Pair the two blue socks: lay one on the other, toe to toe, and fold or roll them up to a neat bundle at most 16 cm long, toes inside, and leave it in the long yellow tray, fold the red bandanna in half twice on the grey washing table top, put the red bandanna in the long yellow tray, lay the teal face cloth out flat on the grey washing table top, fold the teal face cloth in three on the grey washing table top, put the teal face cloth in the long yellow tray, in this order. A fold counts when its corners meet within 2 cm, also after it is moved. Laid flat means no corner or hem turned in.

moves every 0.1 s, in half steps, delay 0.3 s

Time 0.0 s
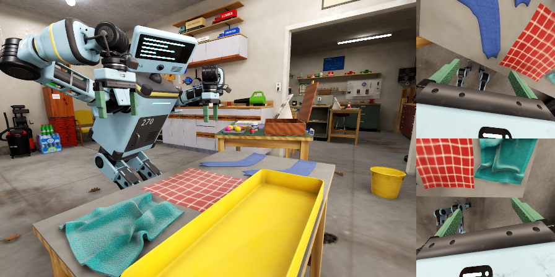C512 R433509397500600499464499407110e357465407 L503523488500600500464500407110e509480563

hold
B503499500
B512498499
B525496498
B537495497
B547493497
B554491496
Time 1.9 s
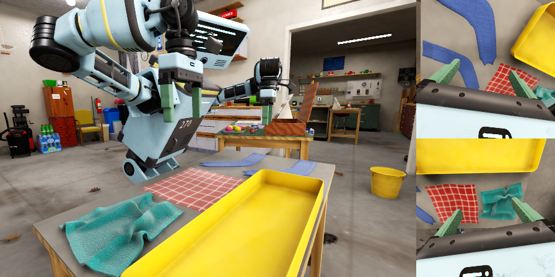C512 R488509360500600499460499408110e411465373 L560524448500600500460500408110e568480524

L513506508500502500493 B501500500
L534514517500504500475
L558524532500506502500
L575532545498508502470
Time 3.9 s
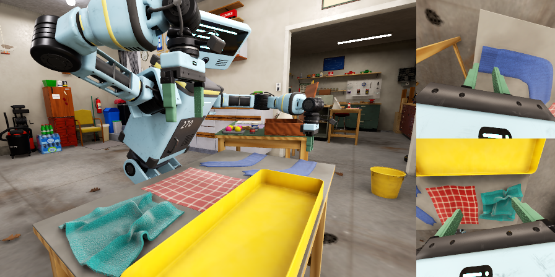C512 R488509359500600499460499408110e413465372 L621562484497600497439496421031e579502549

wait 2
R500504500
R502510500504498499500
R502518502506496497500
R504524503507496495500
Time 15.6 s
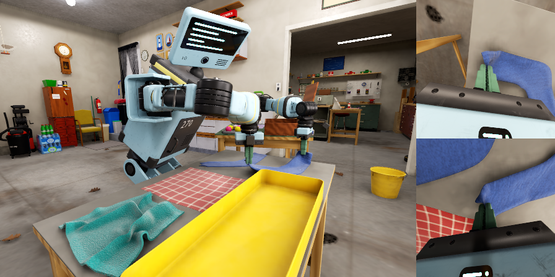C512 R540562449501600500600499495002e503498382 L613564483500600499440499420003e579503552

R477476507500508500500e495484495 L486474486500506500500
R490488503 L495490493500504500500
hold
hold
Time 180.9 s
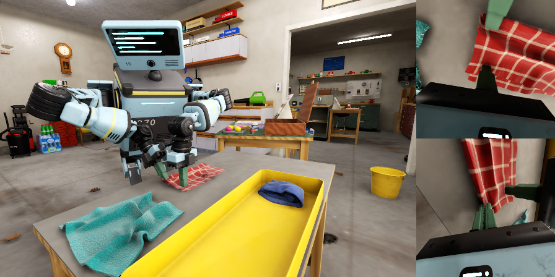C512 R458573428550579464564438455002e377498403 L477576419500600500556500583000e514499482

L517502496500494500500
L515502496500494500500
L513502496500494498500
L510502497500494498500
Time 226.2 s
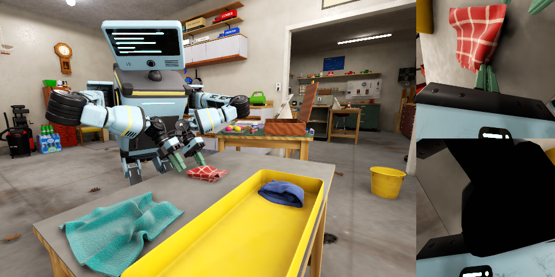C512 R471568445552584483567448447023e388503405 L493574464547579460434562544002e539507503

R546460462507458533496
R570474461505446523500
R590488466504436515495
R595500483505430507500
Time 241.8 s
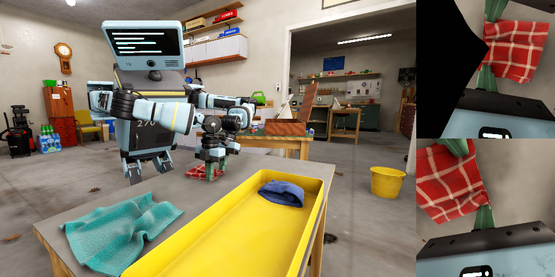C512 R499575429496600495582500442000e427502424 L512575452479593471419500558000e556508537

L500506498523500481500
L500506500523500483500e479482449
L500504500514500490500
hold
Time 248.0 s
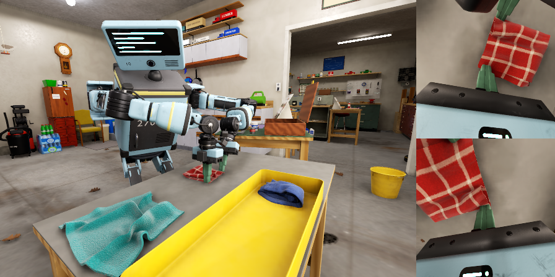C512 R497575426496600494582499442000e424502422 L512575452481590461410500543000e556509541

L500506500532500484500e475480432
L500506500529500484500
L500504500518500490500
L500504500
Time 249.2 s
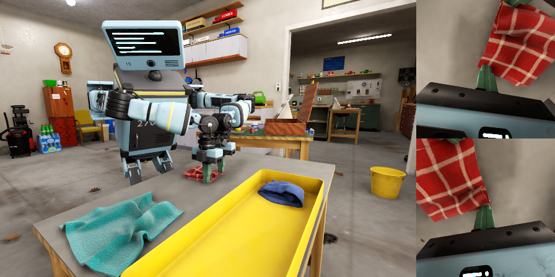C512 R496575425497600494582499442000e424502422 L512576452499600498410500543000e549503518

R493504491
R493504491
hold
hold
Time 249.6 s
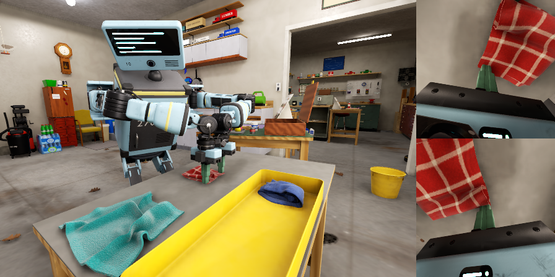C512 R495575424497600494582499442000e423502421 L512576452499600498410500543000e549503518

hold
R498502498 L500504500496500501500
R500500498497500504500 L500504500491500505500
R502498502495500505500 L500504500489500507500
R505496507493500505500 L500502500489500507500
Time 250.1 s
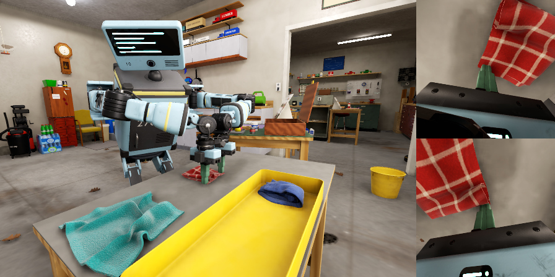C512 R495575423497600494582499442000e422502421 L512576452499600498410500543000e549503518

R509496509491502505500 L500502500491500505500
R510496512489502507500
R510500512491500507500
R509502509493500505500
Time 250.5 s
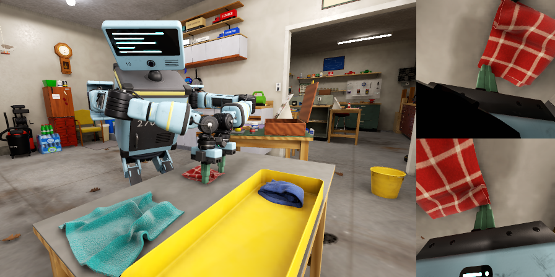C512 R495575423494599492582500442000e424501422 L512576452496600492410500543000e551504522

R503504505
R502504502
R498504498
hold
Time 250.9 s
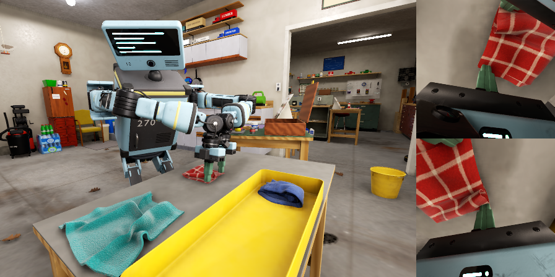C512 R497574425490598485581500442000e429501427 L512576452495599489410500543000e552505523

R497504494
R495504491
R493504491
R493504493
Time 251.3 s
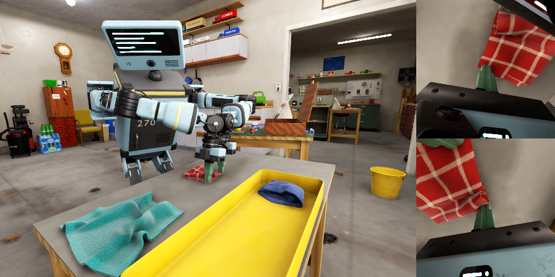C512 R497575426489598484581500442000e429501427 L512576452495599489410500543000e552505524

R495504493
hold
R497504495
hold
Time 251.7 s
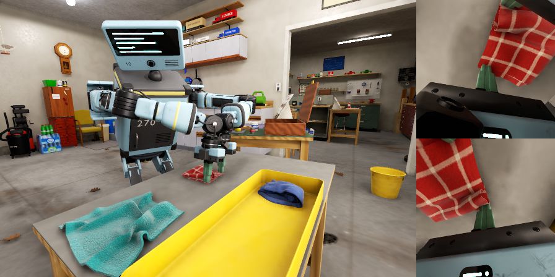C512 R497575425489598484581500442000e428501426 L512576452494599489410500543000e552505524

hold
hold
R499498496
R497490495502500498500 L502504500502500498500
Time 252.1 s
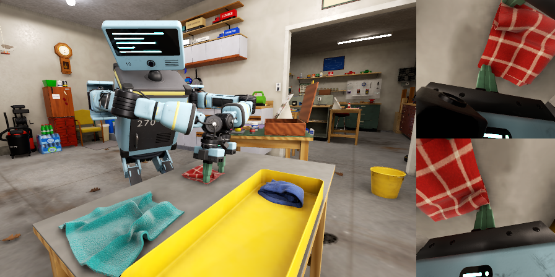C512 R496575424489598485581500442000e428501425 L512576452494599489410500543000e552505524

R494474499503498492500e477480479 L502504500505500497500
R489462505504498486500e464468469 L500504500505500497500
R480456515503498476500e440464453
R472458528502498468500e423466447 L500504500502500500500
R463466545499498465500
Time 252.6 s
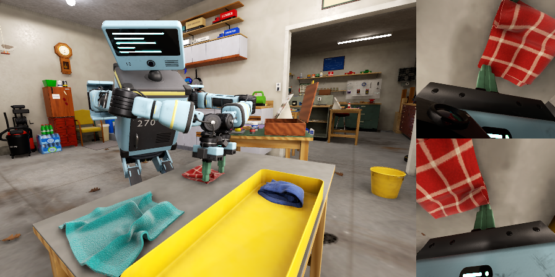C512 R495572424492599485582498442000e426499423 L512576452495599491410500543000e551505523

R461474559495498465500
R460484571493498465500
R463492576491498466500
R477500578490498472500
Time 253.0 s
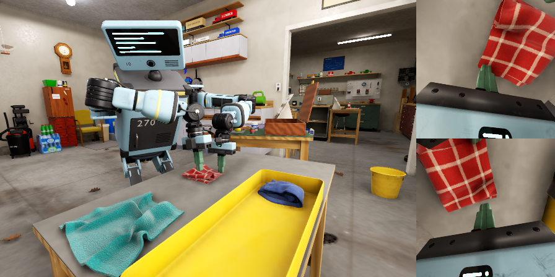C512 R490563429514598486580481443000e411492413 L512576452496600492410500543000e551504522

R493508576491500479500
R510514572490500482500e549516523
R519518567492500487500
R517514549495500491500
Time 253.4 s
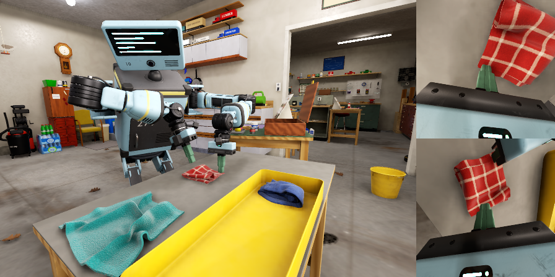C512 R482560445538590480573457447000e404492409 L512576452496600492410500543000e551504522

R512510532497500495500
R506506515
R503502506
hold
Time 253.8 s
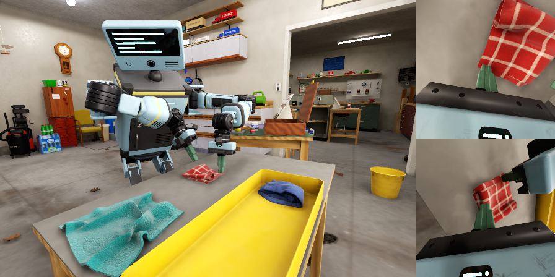C512 R485563459547584475568447449000e414496415 L512576452496600492410500543000e551504522

hold
R502508500
R502518502
R502528502
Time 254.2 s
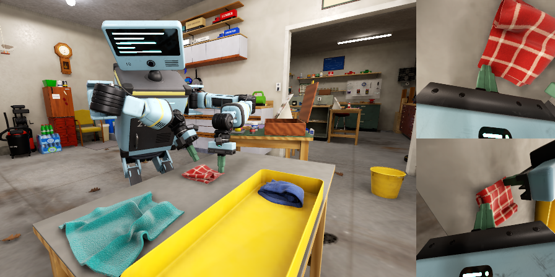C512 R486564461548584474567446450000e416497416 L512576452496600492410500543000e551504522

R502534502
R508530499
R513522496
R516514490
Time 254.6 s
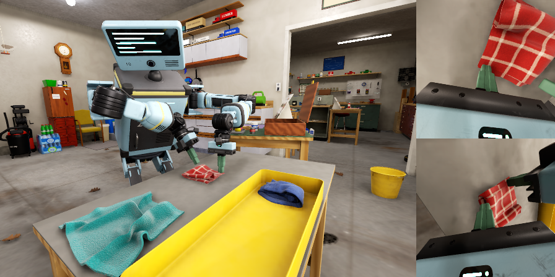C512 R486569462548584474567446450000e417499416 L512576452496600492410500543000e551504522

R516508488
R512506490
R507506493
R505506497
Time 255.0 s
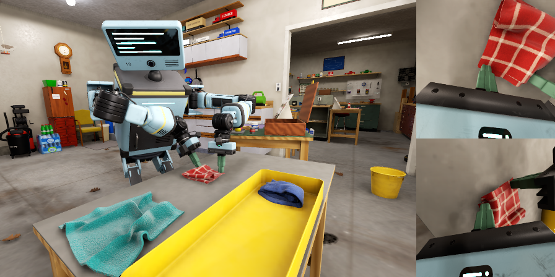C512 R489573461548584474567446450000e418503417 L512576452496600492410500543000e551504522

hold
hold
R500506500500500500500
hold
hold
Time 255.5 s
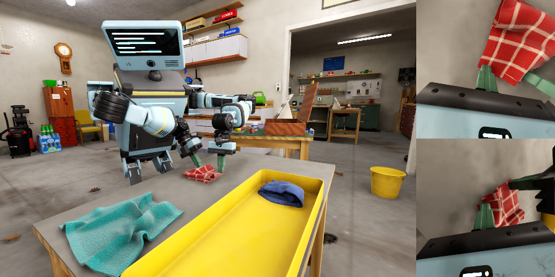C512 R491573459548584474567446450000e418503417 L512576452496600492410500543000e551504522

R500504500500500500500
hold
R496504501e500498500
R491504505e500496500
R489504509
R489504509
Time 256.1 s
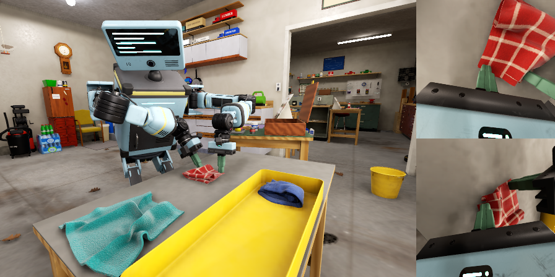C512 R491573459548583473567445450000e418503417 L512576452496600492410500543000e551504522

R489504509
R489504509
R489504509
R487504508
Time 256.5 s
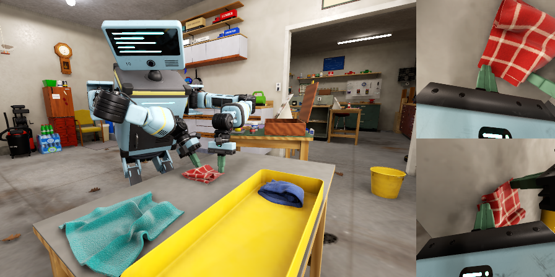C512 R489573461548583473567445450000e418503417 L512576452496600492410500543000e551504522

R487504508
R489504509
R491504505
hold
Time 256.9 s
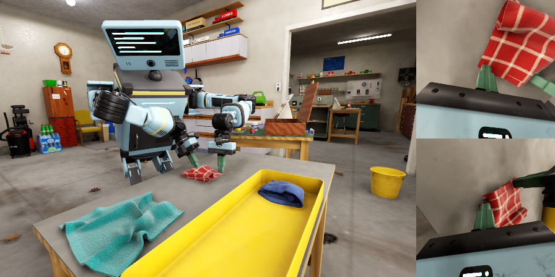C512 R487573462549583473567445450000e418503417 L512576452496600492410500543000e551504522

hold
R498500502 L502500500
R496494501 L502496500
R492480497502500502500 L500488500
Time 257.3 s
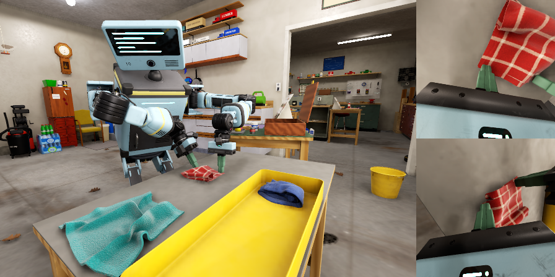C512 R485573463549583473567445450000e417504417 L512576452496600492410500543000e551504522

R489468492504500503500 L500478500500502498500
R480458485505500507500 L500472500502504498500
R469452475507500511500e461452474 L498470500502504498510
R459452458508500513500e442448468 L494470501502504498507
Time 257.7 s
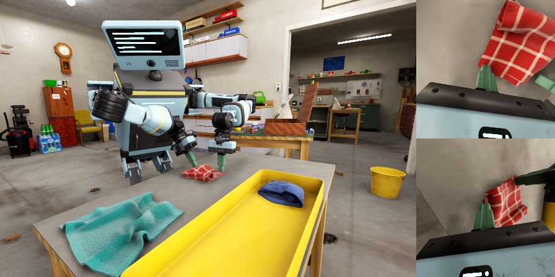C512 R484571463548584474568446450000e417502417 L512574452496600492410500543000e551504522

R451458443512500516500e424454465 L492474501502506498504
R447466428514500518500 L490480503504506499500
R445470416514500518500 L485482504504506501515
R446472410514500518500 L481484503502506498500
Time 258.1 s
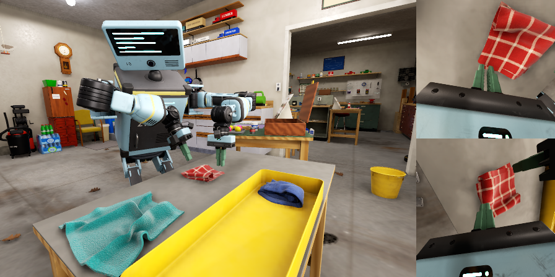C512 R477561456541589479572455447000e408493412 L511568452497600494411500546004e551501521

R446474408514498518500 L477488505502504498511
R451478406512498516500e420484491 L465494507503506496500
R455482403512500514500e430488494 L452498509501506496511
R459484401512500514500 L440502510499506494500e482492467
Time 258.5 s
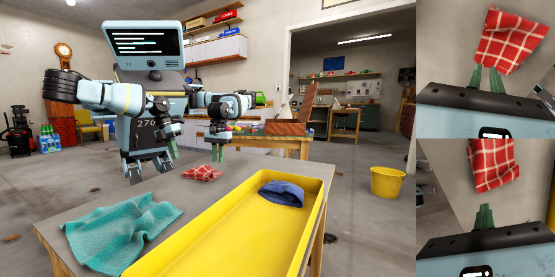C512 R465554437528595488577470444000e388487405 L508564453498600496413500550026e550499520

R464486400512498512500 L434504511499508494511e475490460
R467486403510498512500 L432504509499508494500
R466490410509500511500 L438508511501506494504
R477492434507500507500 L454506508501504496500
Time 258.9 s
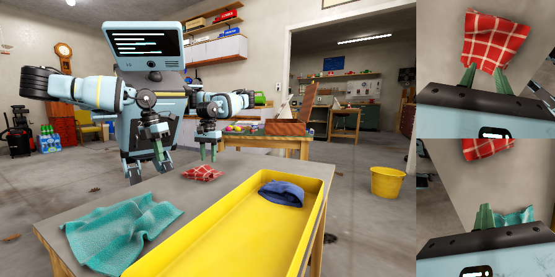C512 R456550416518598498580484442000e372485403 L497564455502600496416503554048e548498514

R486496458503500505500 L471502504500502498500
R493496479502500502500 L486500502
R497498492500500502500 L496500501500502500500
hold
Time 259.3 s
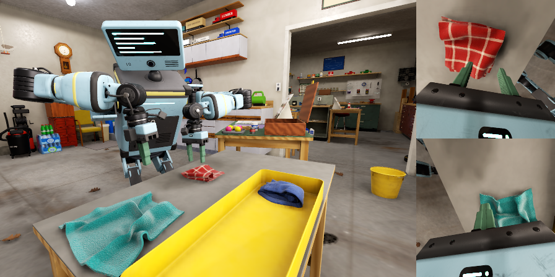C512 R450548399512599505581493442000e367486403 L485565456505600496418506557057e542497506

L500500500
hold
hold
L500522500
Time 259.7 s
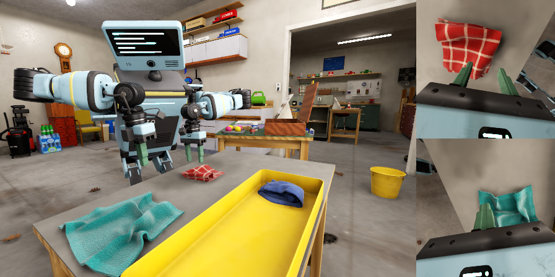C512 R449548397510599505581495442000e367486403 L484565457505600496419507558057e541497505

L502544498
L502548498
L502540498
L500528500
L500516500
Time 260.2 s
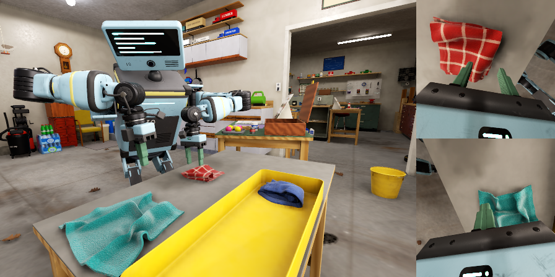C512 R449548397510599505581495442000e367486403 L484569457505600496419506558057e541500505

hold
hold
hold
hold
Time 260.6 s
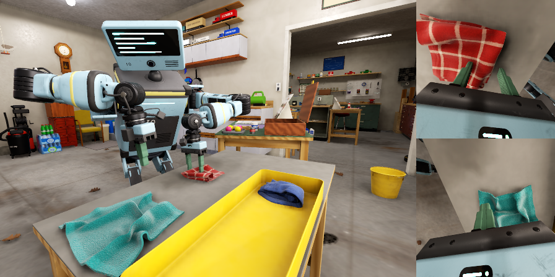C512 R449548397510599505581495442000e367486403 L484576456505600496419506558057e540504505

L500502500
L500504500
hold
L500506500
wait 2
L502506498498500500489
L505506497
L509506495500500498477
L514506490
L514504490498500498490
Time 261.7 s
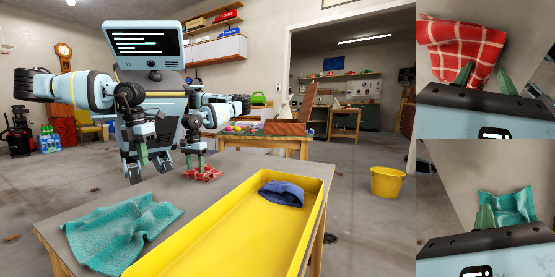C512 R449548397510599505581495442000e367486403 L484576456505600496419506558056e541504505

L514504490498498498490
L511504491498500500490
L511506491498500500490
L511506493500500500492
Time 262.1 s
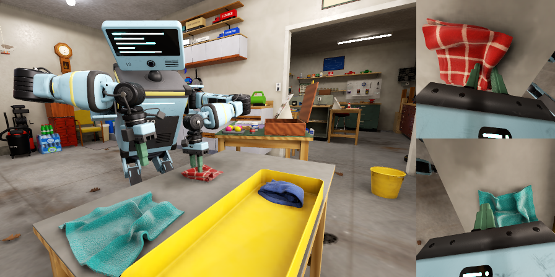C512 R449548397510599505581495442000e367486403 L486576455505600497419506558025e541504505

L511506491500500500492
L509506493
L507506495
L505506497
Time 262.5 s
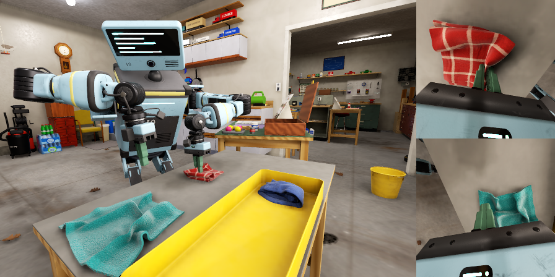C512 R449548397510599505581494442000e367486403 L488576453505600496419507558007e541504506

hold
hold
L502506500500500500497
hold
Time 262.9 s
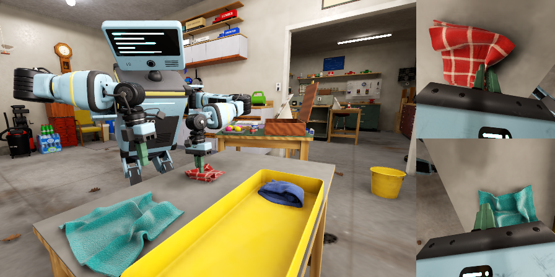C512 R449548397510599505581494442000e367486403 L489576452505600496419507558006e541504506

hold
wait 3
L504494499502500500500
L506480497502500502500
L509460491503500505500
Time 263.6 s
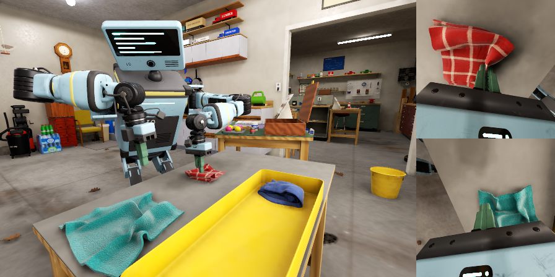C512 R449548397510599505581494442000e367486403 L490576452505600496419507558004e542504506

L512442490505498505500
L512430486505496505500
L511428481505494507500e498460498
L504426474503488506500
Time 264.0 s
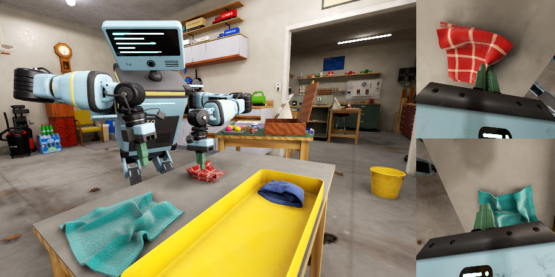C512 R449548397510599505581495442000e367486403 L491570451503600498419504558004e542502507

L495426467503484505500
L491430464503480505500
L491434464501480504500
L494452473501484504500
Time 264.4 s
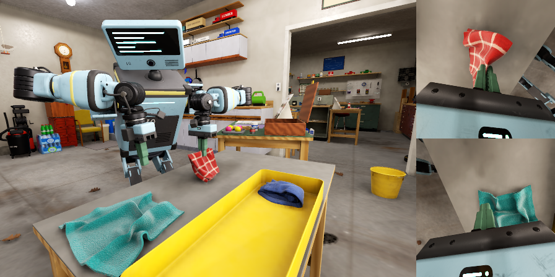C512 R449548397510599505581495442000e367485403 L493554447499600501415499552004e542494506

L494472485502490502500
L497486492
L499494496500498500500
hold
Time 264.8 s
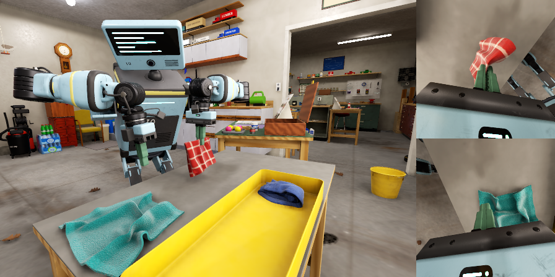C512 R449548397510599505581495442000e367485403 L491542440496600502409495541004e538489502

L500500500
hold
hold
hold
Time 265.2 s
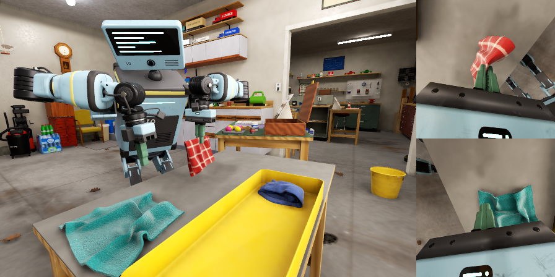C512 R449548397510599505581495442000e367485403 L491540439496600502408495539004e537488501

hold
hold
hold
hold
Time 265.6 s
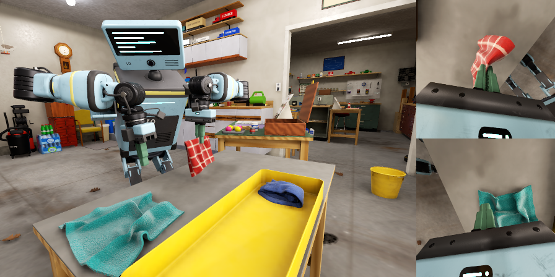C512 R449548397510599505581495442000e367485403 L491540439496600502408495539004e537488501

hold
hold
hold
hold
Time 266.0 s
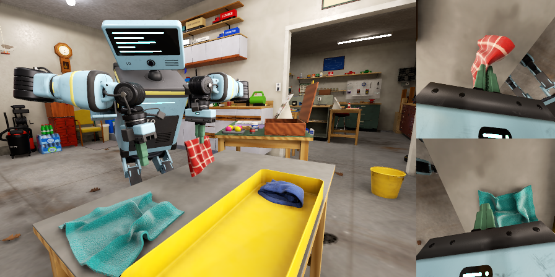C512 R449548397510599505581495442000e367485403 L491540439496600502408495539004e537488501

hold
hold
hold
hold
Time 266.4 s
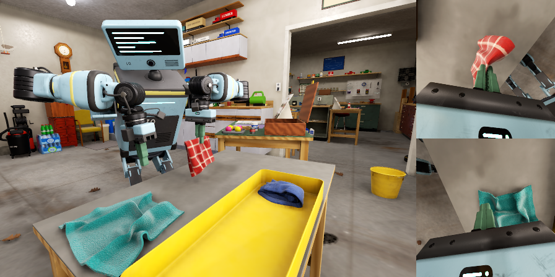C512 R449548397510599505581495442000e367485403 L491541439496600502408495539004e537488501

hold
R497502510505500497500
R491506521507504493500
R483514538512508488500
R479518552519508482500
R479520562523510479500
R483520564525512479500
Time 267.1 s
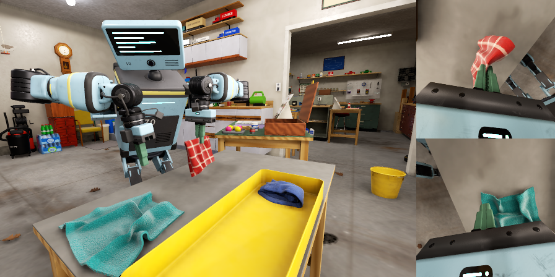C512 R448549400514599508580494440000e365486403 L491541439496600502408495539004e537488501

R489518565527512478500e444526512
R493516564529510478500
R497512548522508485500
R500508528516504490500
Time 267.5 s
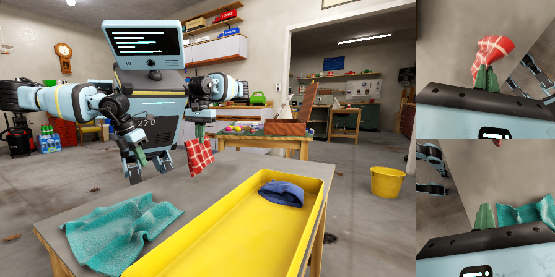C512 R443553413530593523574493433000e352493405 L491541439496600502408495539004e537488501

R500504514509502495500
R499502506
hold
hold
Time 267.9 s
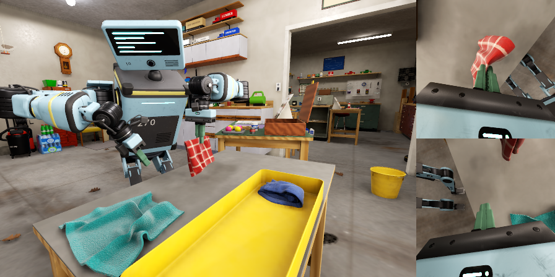C512 R443555422541585535569496428000e345497407 L491540439496600502408495539004e537488501

R500500500
R500500500500500498500
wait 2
R500500500500500500540
R500500500500500500540
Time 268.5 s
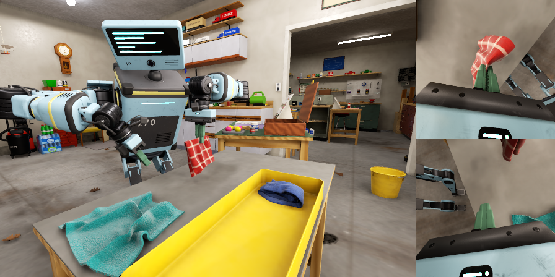C512 R443555423541584535569496428000e344498407 L491541439496600502408495539004e537488501

R500500500500500500540
R500500500500500500531
hold
hold
